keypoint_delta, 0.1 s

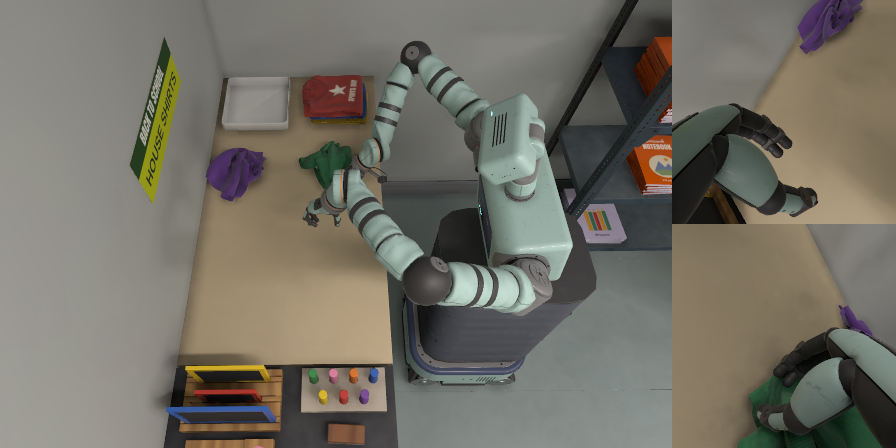R 10 1314 925, -3 99 12, -96 0 -28, 29, tips 12 18 104, 18 61 105, 4 60 105. L -41 1066 648, 20 98 -6, 94 -21 -25, 44, tips 13 -11 104, 18 -67 105, 3 -68 106. Base. Camera 2129, -1 86 52, 100 1 0

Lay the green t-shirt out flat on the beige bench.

R500498499503499502495500497t500500500i500500500m500501500 L500500500504499499496501501t500500500m500500500 B500500500
